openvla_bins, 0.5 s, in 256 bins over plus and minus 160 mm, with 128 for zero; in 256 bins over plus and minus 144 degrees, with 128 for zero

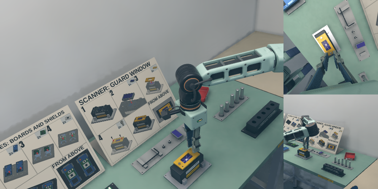R 181 177 879, 16 79 58, -41 -48 77, 20. Camera 793, -16 -80 -57

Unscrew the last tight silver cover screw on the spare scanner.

115 130 116 136 167 156 38
